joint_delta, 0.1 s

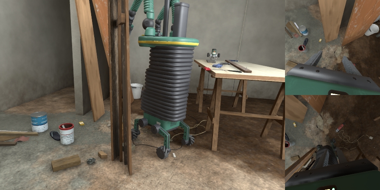R joints 31 8 27 134 -6 39 11, 359 -223 1034, 0 0 -100, -18 -98 0, 30. L joints 35 -1 41 133 -7 19 12, 465 167 1105, 47 0 -88, 0 -100 0, 80. Torso joints 710. Base. Camera -1266 1396 1017, 73 -64 -25, -65 -76 4

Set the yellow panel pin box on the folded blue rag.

R498510499492494502505500 L499512503492474502524500 B508497504
